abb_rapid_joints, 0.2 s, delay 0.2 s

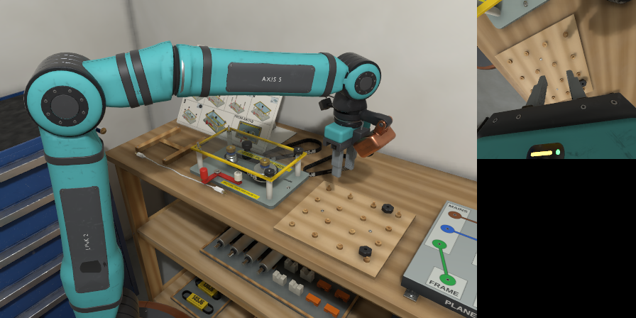R joints 47 1 98 0 81 66, 478 -440 125, 0 0 -100, 92 -39 0, 39. Camera -297 -589 612, 75 42 -51, 46 -89 -5
MoveAbsJ [46.5,1.0,98.2,0.1,80.8,66.2], vmax, fine, tool0;
g_MoveTo 38.9;

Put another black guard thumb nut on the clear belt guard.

MoveAbsJ [50.6,9.2,89.4,0.2,81.0,28.2], vmax, fine, tool0;
